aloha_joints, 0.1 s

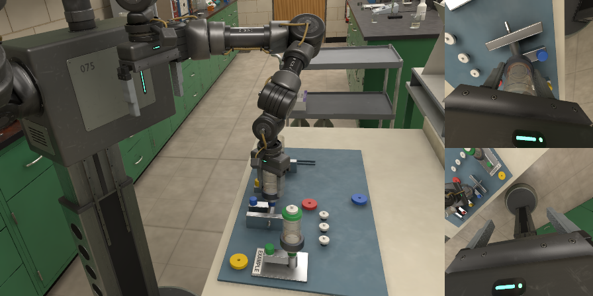R joints 135 8 -86 124 -69 42 -144, 315 -33 493, 0 0 -100, 0 -100 0, 110. L joints 90 40 -125 126 -60 -20 -107, 377 282 112, 1 0 -100, -99 12 -1, 58. Torso joints 845. Camera 873 -484 738, -59 67 -46, 78 62 -9
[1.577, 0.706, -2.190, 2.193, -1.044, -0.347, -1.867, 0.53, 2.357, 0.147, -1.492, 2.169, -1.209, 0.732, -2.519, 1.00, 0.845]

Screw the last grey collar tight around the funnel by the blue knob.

[1.581, 0.708, -2.192, 2.193, -1.040, -0.341, -2.370, 0.47, 2.358, 0.147, -1.492, 2.169, -1.209, 0.732, -2.518, 1.00, 0.845]
